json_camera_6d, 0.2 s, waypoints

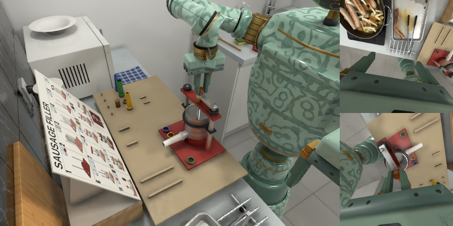R 101 -77 713, 1 75 66, -96 18 -19, 19. L 228 142 314, 1 74 67, -48 -58 65, 110. Base. Camera 730, -1 -74 -67
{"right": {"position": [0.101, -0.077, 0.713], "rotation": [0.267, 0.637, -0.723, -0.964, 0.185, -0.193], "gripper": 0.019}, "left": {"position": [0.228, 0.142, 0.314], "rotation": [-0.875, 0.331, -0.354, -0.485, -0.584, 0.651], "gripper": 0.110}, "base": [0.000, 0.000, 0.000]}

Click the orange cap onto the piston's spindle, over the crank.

{"right": {"position": [0.101, -0.074, 0.717], "rotation": [0.267, 0.637, -0.723, -0.964, 0.185, -0.192], "gripper": 0.000}, "left": {"position": [0.228, 0.142, 0.314], "rotation": [-0.875, 0.331, -0.354, -0.485, -0.584, 0.651], "gripper": 0.110}, "base": [0.000, 0.000, 0.000]}
